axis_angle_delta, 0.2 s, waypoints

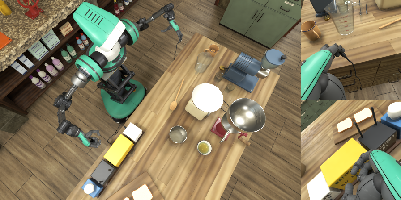R 420 -505 1108, 44 72 -53, 67 -66 -34, 10, tips 17 29 106, 17 65 108, 7 44 74, -10 40 66, -21 39 59. L 301 440 1051, -7 -43 -90, -98 -16 15, 96, tips 15 36 106, 22 -130 107, 3 -131 108, -13 -131 104, -31 -125 83. Base. Camera 772 -479 2203, -22 30 -93, 80 60 1

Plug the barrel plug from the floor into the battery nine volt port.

right position: 0.0 0.0 0.0; rotation: -0.16 0.69 -0.71 0.3
left position: 4.8 -7.2 5.6; rotation: -0.55 -0.81 -0.22 17.0; thumb: 0.1 0.1 0.0; index: -2.2 0.5 -0.1; middle: 2.2 0.2 -0.2; ring: 0.0 0.0 0.0; little: 0.0 0.0 0.1
base: 0.0 0.0 0.0
